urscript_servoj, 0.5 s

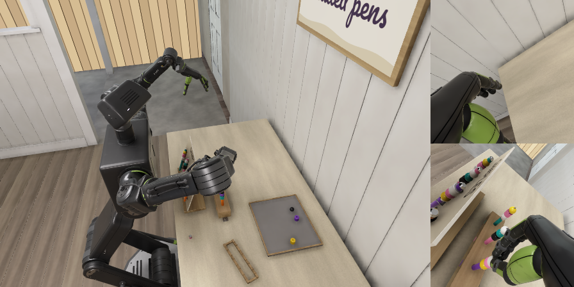R joints 127 27 -130 118 -43 25 144, 359 -12 152, 0 -1 -100, 1 100 -1, 2, tips 19 38 124, 23 52 124, 7 56 126, -10 43 56, -22 41 51. L joints 90 93 -44 116 -88 99 -151, 338 432 348, 0 0 -100, -99 -10 0, 96, tips 15 12 123, 21 -106 124, 4 -106 125, -13 -107 122, -28 -104 102. Torso joints 416. Base. Camera 205 -893 1035, 13 78 -62, 98 -20 -5
servoj([2.2102, 0.4794, -2.2766, 2.0606, -0.7543, 0.4372, 2.5096]) # right
rq_move(251) # right
set_thumb([0.019, 0.038, 0.124]) # right
set_index([0.023, 0.052, 0.124]) # right
set_middle([0.007, 0.056, 0.126]) # right
set_ring([-0.010, 0.043, 0.056]) # right
set_little([-0.022, 0.041, 0.051]) # right
servoj([1.5733, 1.6233, -0.7711, 2.0293, -1.5284, 1.7229, -2.6434]) # left
rq_move(0) # left
set_thumb([0.015, 0.012, 0.123]) # left
set_index([0.021, -0.106, 0.124]) # left
set_middle([0.004, -0.106, 0.125]) # left
set_ring([-0.013, -0.107, 0.122]) # left
set_little([-0.028, -0.104, 0.102]) # left
set_torso([0.416])
set_base([0.000, 0.000, 0.0000])

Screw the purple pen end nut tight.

servoj([2.3520, 0.3946, -2.4292, 2.1436, -0.7492, 0.2266, 2.7039]) # right
rq_move(255) # right
set_thumb([0.016, 0.043, 0.122]) # right
set_index([0.022, 0.052, 0.124]) # right
set_middle([0.006, 0.051, 0.123]) # right
set_ring([-0.010, 0.042, 0.056]) # right
set_little([-0.021, 0.041, 0.051]) # right
servoj([1.5736, 1.6203, -0.7705, 2.0331, -1.5305, 1.7247, -2.6386]) # left
set_base([0.000, 0.000, -0.0002])
